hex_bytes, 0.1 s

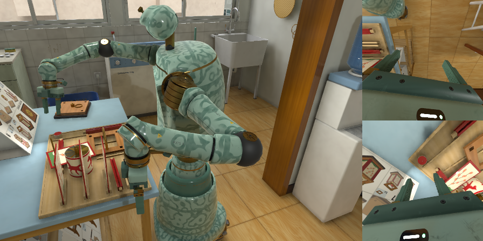R -628 560 1094, -3 97 -24, 99 0 -15, 54. L -112 541 535, -1 100 1, 15 1 -99, 110. Base. Camera 717, 1 48 88, 100 -2 0

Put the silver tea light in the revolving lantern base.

8307FE8CD80080080081C800800800800800800000800800800
